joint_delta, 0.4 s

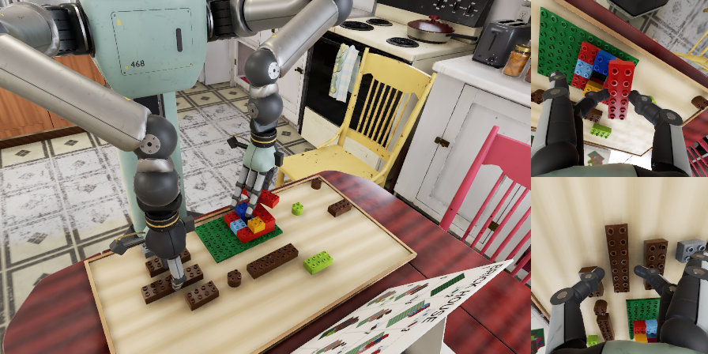R joints 106 23 -125 87 -62 15 -26, 586 -165 816, 0 0 -100, -100 1 0, 43, tips 0 -31 145, 23 99 132, 0 29 147, -23 102 129. L joints 109 25 -115 107 -70 11 104, 497 110 864, 0 1 -100, -40 92 1, 25, tips 0 22 144, 23 -83 144, 0 -21 146, -23 -83 144. Torso joints 659. Base. Camera 1050 -279 1411, -65 47 -60, 55 83 7

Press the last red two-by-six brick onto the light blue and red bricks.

R500500500500500500500501t500499500i500503497m500500500r500500500 L499395493423528528315485t500476490i500495496m500535481r500495496 B500500500
